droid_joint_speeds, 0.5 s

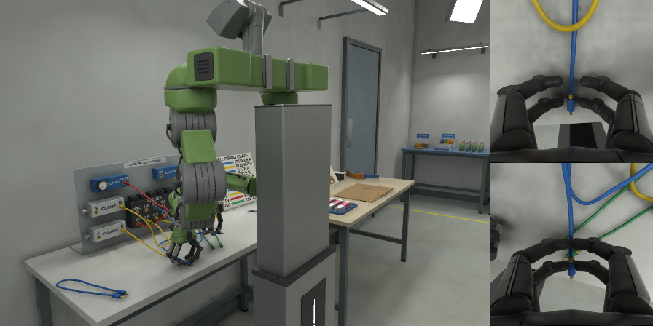R joints -8 -47 85 58 40 -118 115, 393 -151 55, 0 0 -100, 39 -92 0, 0, tips 19 -8 131, 18 8 131, -18 12 129, -18 -13 129. L joints -31 -39 75 53 35 -109 150, 360 27 2, 0 0 -100, -11 -99 0, 22, tips 18 19 131, 18 -19 130, -18 -19 131, -18 19 131. Torso joints 801. Base. Camera -601 779 578, 64 -75 -16, -76 -65 -2

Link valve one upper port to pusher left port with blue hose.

[0.00, 0.00, 0.00, 0.00, 0.00, 0.00, 0.00, 1.00, 0.000, 0.000, 0.000, 0.000, 0.000, 0.000, 0.000, 0.000, 0.000, 0.000, 0.000, 0.000, 0.00, 0.01, -0.01, -0.01, -0.01, 0.01, -0.01, 0.90, 0.000, -0.008, 0.000, 0.000, 0.010, 0.000, 0.000, 0.010, 0.000, 0.000, -0.010, 0.000, 0.000, 0.000, 0.000, 0.000]
